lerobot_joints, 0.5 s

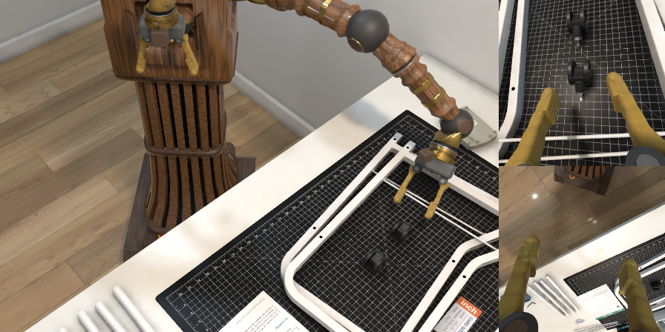R joints 124 8 87 94 123 89 -95, 362 42 1096, 0 0 -100, 0 100 0, 100. L joints 102 44 -31 52 79 -70 54, 496 616 822, 61 -39 -70, -54 -84 0, 62. Torso joints 350. Camera 1299 253 1878, -65 -2 -76, -5 100 1
{"right_j1.pos": 124.1, "right_j2.pos": 7.5, "right_j3.pos": 86.5, "right_j4.pos": 93.6, "right_j5.pos": 122.9, "right_j6.pos": 89.4, "right_j7.pos": -95.2, "right_grip.pos": 100, "left_j1.pos": 102.1, "left_j2.pos": 43.9, "left_j3.pos": -30.9, "left_j4.pos": 51.8, "left_j5.pos": 78.7, "left_j6.pos": -70.3, "left_j7.pos": 54.4, "left_grip.pos": 62, "t1.pos": 349.6}

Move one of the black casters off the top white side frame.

{"right_j1.pos": 124.1, "right_j2.pos": 7.5, "right_j3.pos": 86.5, "right_j4.pos": 93.6, "right_j5.pos": 122.9, "right_j6.pos": 89.4, "right_j7.pos": -95.2, "right_grip.pos": 100, "left_j1.pos": 96.0, "left_j2.pos": 43.2, "left_j3.pos": -26.7, "left_j4.pos": 46.6, "left_j5.pos": 80.1, "left_j6.pos": -68.8, "left_j7.pos": 56.4, "left_grip.pos": 62, "t1.pos": 349.6}
